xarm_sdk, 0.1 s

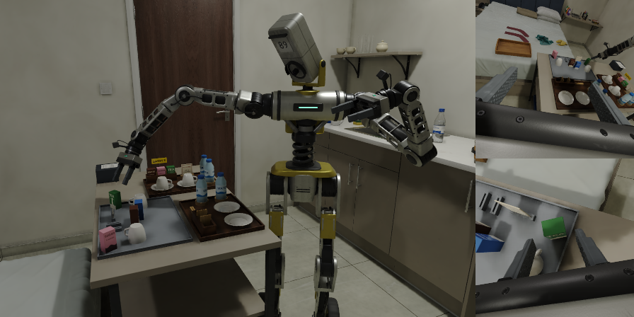R 205 -793 119, 50 -28 -82, -49 -87 -1, 62. L 426 84 446, 24 -93 -29, -96 -27 7, 110. Base. Camera 1488 -104 587, -96 -13 -26, -13 99 -1
right.set_servo_cartesian([204.5, -792.6, 119.4, -179.5, -34.9, -29.9])
right.set_gripper_position(477)
left.set_servo_cartesian([425.8, 84.0, 445.5, 165.8, -72.4, -60.7])
left.set_gripper_position(850)
base.move(0.0, 0.0, 0.0)

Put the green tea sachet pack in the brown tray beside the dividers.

right.set_servo_cartesian([211.9, -795.8, 110.2, -179.4, -34.9, -29.9])
left.set_servo_cartesian([426.2, 83.8, 445.8, 165.7, -72.4, -60.6])
